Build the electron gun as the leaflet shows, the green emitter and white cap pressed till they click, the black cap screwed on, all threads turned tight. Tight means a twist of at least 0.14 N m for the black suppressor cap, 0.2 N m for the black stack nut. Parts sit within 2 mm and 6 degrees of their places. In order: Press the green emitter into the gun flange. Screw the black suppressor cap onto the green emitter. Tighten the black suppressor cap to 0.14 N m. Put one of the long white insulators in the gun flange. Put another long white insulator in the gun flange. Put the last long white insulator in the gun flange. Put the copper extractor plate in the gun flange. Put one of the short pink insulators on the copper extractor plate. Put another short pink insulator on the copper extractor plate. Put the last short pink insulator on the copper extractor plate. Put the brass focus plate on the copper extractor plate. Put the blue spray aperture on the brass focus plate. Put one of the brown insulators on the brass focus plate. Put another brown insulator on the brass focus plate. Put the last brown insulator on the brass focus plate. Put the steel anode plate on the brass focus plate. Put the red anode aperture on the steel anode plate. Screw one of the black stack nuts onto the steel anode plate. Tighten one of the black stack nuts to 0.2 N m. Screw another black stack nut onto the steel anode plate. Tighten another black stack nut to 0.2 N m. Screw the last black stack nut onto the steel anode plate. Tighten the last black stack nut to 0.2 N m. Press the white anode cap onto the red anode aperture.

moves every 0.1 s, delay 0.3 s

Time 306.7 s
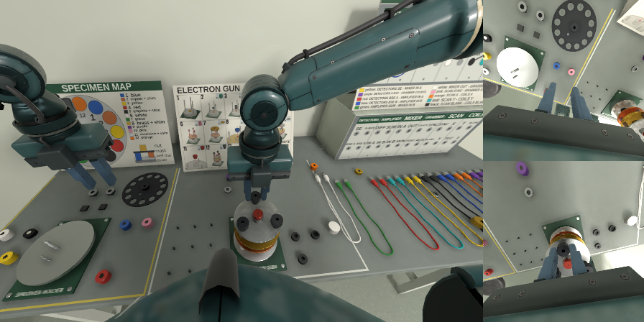C542 R504580308500600500600500493023e572494300 L422571309501600499597500525029e368533260

R499502501501558500500
R500502501501558500500e483481485
R500502500500554500500
R500502500500535500500
R500502500500514500500
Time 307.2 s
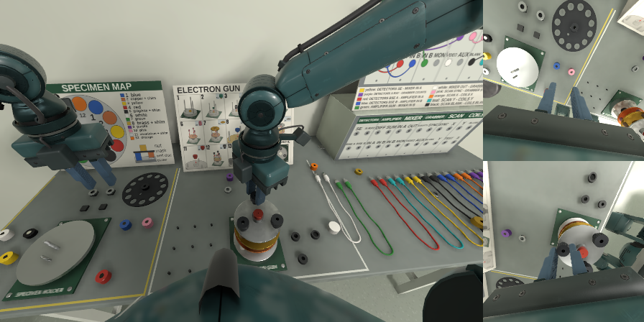C542 R504580309499600500544500410023e566485294 L422571309501600499597500525029e368533260

hold
hold
R500500500
hold
hold
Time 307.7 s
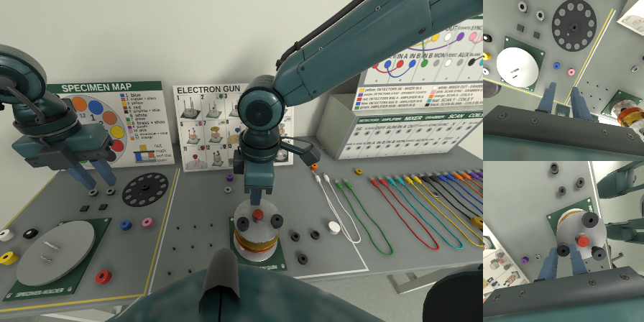C542 R504580309499600499494499400023e562481290 L422571309501600499597500524029e368533260

hold
R500501500500478500510
R500501500500456500507
R500501500500447500500e514516514
R500501500500447500500
R500500500500447500500
R500500500500446500500e511517512
R500500500500446500500
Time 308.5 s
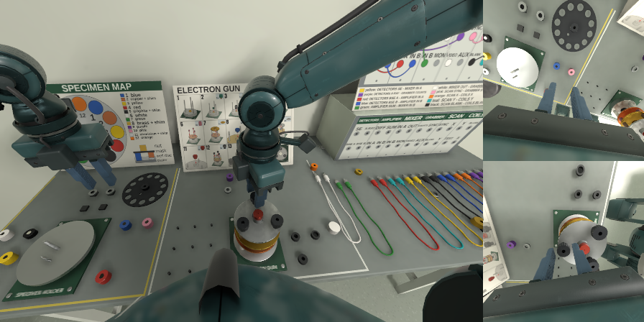C542 R504580309499600500542500409033e566485294 L422571309501600499597500525029e368533259

R500500500500446500500e508515509
R500500500500447500500
R500500500500447500500
R499500500500447500500e506514508
R500500500500446500500
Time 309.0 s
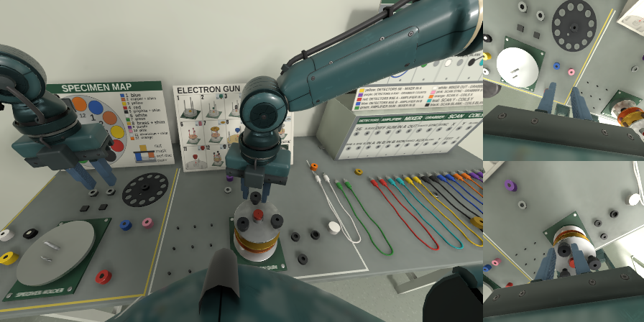C542 R504580309499600500599501485030e572494300 L422571309501600499597500525029e368533260

R500500500500447500500e504513506
R500501500500447499500
R500500501500446499500e502512506
R499500501500446500500
R499500500500447500500e503512505
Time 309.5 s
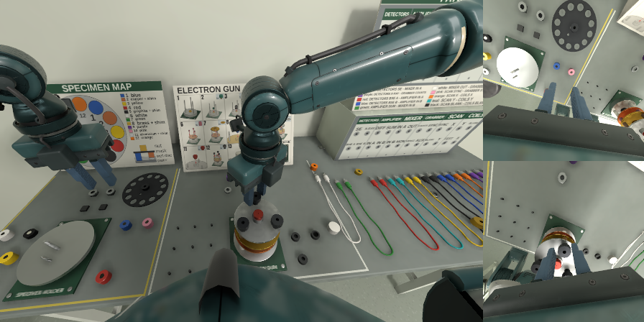C542 R504581309499600500568501573030e575502304 L422571309501600499597500525029e368533260

R500500500500447500500
R500500500500446500500e503509503
R500500500500447500500
R500500500500447499500
R500500500500446500500e501509503
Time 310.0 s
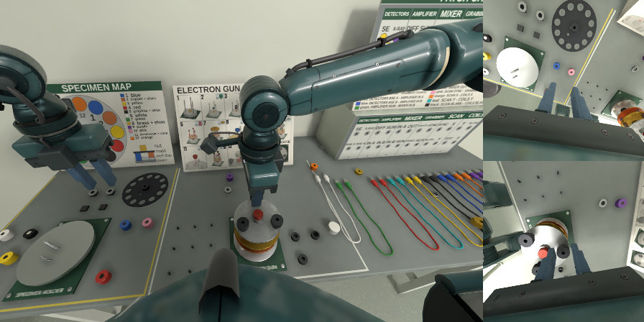C542 R504581309499600500477500597030e577509307 L422571309501600499597500525029e368533260

R500500500500446500500
R500500500500446500500
R500500500500446500500
R500500500500447500500e501508502
R500500500500447500500
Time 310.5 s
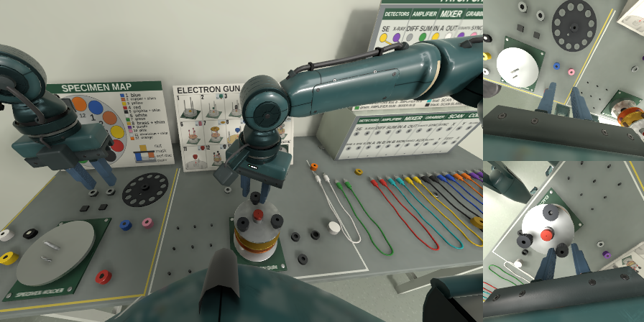C542 R504581309499600500407499536030e578514309 L422571309501600499597500525029e368533260

R500500500500446500500
R500500500500447500500e500507502
R500500500501450500500
R499500500501468500500
R500500500500492500469
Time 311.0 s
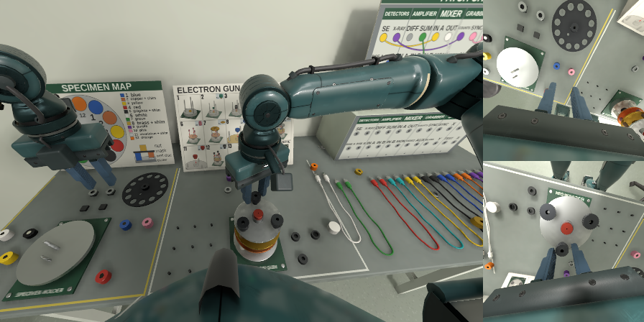C542 R504580309499600499418499442030e579520311 L422571309501600499597500525029e368533260

R500500500500521500500
R500500500500544500500e500492498
R500500499499556500500
R499501498499558500500e499488497
R499501498500558501500
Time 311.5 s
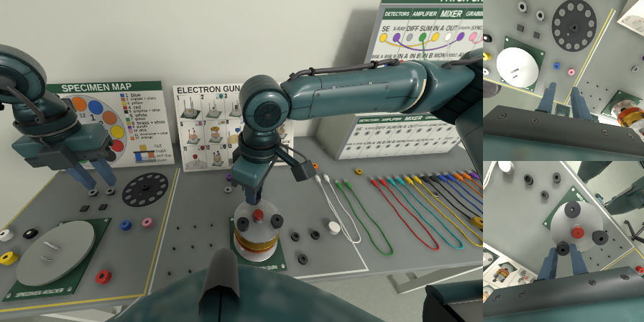C542 R504581309499600500443500418024e579521311 L422571309501600499597500524029e368533259

R498501498500558501500
R498501497499558501500e498492498
R497501497499557501500
R497501497500558501500e497489497
R496501498500558501500
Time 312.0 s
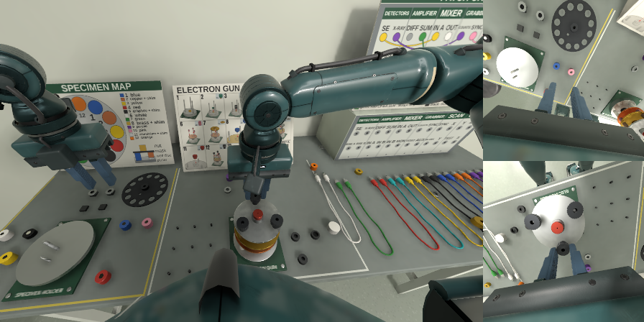C542 R504580309500600500400500506023e578516309 L422571309501600499597500525029e368533260

R496501498500558502500e497488496
R495501498500558502500e497488496
R495501499500558502500e496488496
R495501500500558502500e496488495
R495501500500558502500e496488495
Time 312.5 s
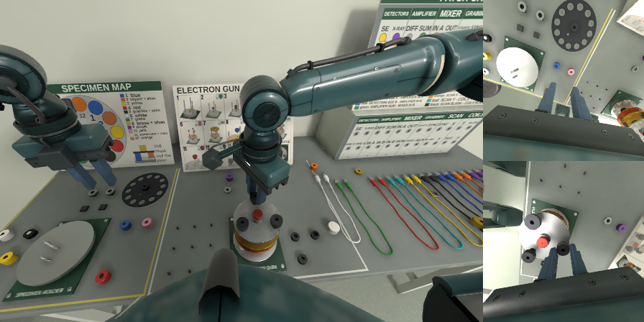C542 R505581309501600500455500589023e577510308 L422571309500600499597500524029e368533260

R495501501500558502500e495488495
R496501501501558501500e494486494
R496501501501558501500e494486494
R496501502501558501500e494486493
R497501502501558501500e493485492
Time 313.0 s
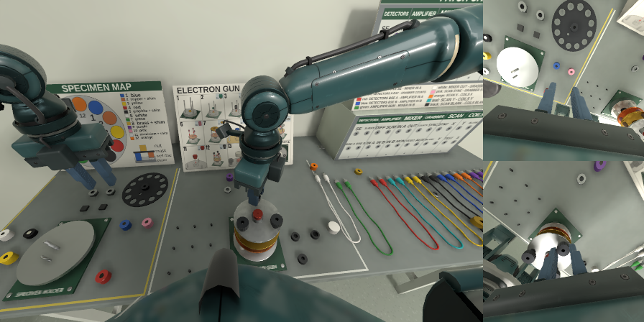C542 R504581308500600499554501584023e575503305 L422571309500600499597500525029e368533260

R497501502501558501500
R498501502501558501500e491483491
R498501502501558500500
R499501502501558500500
R499502502501558500500e487482487
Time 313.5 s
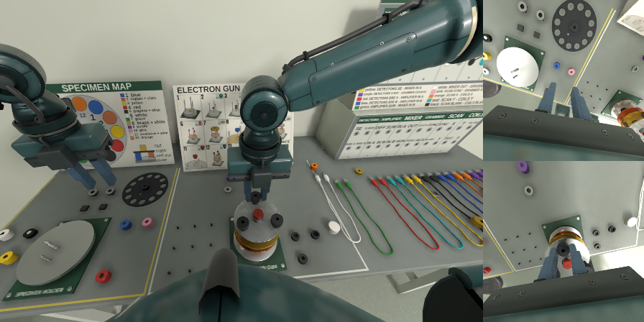C542 R504580308500600499600500496023e573496301 L422571309501600499597500525029e368533260

R500502502501558500500
R500502501501558499500
R501502501501555499500e483482486
R501502501501535500500
R501502500500514500500
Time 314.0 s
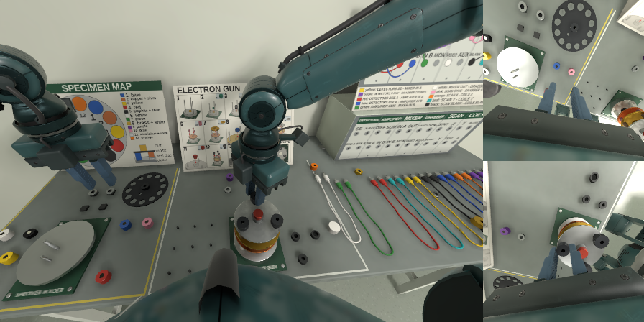C542 R504580309499600499547500412023e567487296 L422571309501600499597500525029e368533260

hold
hold
R500500500500500500500
hold
hold
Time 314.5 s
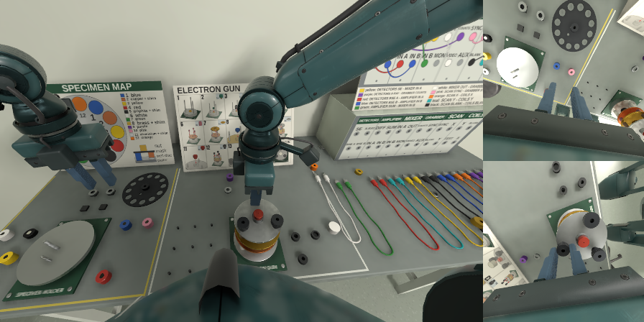C542 R503580309499600500496500400023e563482292 L422571309501600499597500524029e368533260

hold
R501501500500477500510
R501501500500455500507
R501501500500446500500e513517514
R500500500500445500500
R499500500500444500500
R500501501500445500500e510517511
R500500501500445500500
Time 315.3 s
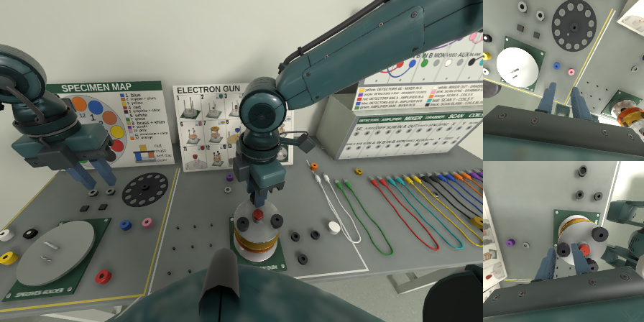C542 R504581309499600500546500411030e567487296 L422571309501600499597500525029e368533259

R500500500500445500500
R499500500500445500500e507515508
R500500500500445500500
R500500500500445500500e505514507
R500500500500445500500
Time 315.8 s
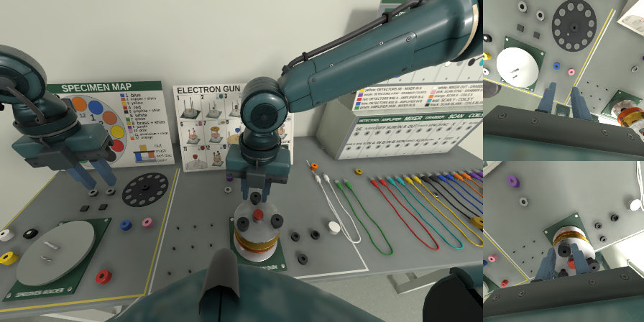C542 R504581309499600500600501492030e573497302 L422571309501600499597500525029e368533260

R500500500500444500500e503512506
R500500500500444499500
R499500500500445499500
R499500500500445500500e503513505
R500500500500445500500
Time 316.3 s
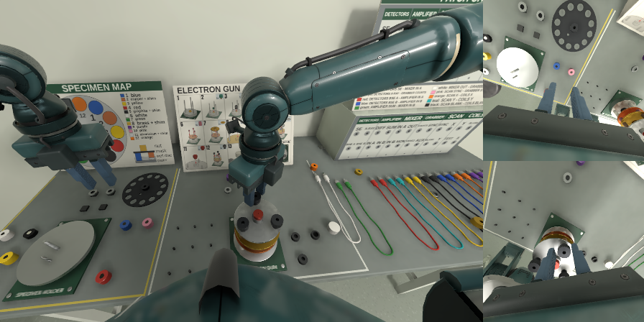C542 R504581309499600500560501580030e576504305 L422571309501600499597500525029e368533260

R501500500500445500500e503510503
R500500500500445500500
R500500500500445500500
R499500500500445500500e501509503
R500500500500445500500
